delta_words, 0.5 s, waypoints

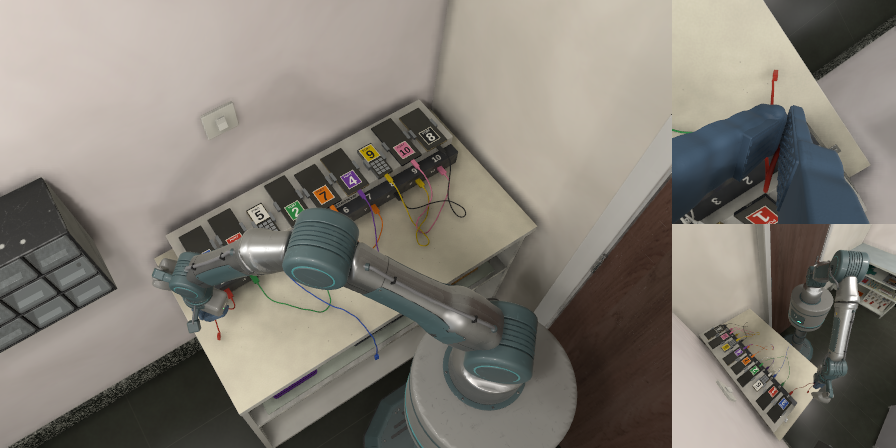R -351 1390 523, -10 99 5, -93 -11 34, 1. Base. Camera 2403, -3 88 48, 100 3 0

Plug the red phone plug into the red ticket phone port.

R right 3 up 9 away 3 tipnear 1 ccw 2 close 1 B500500500
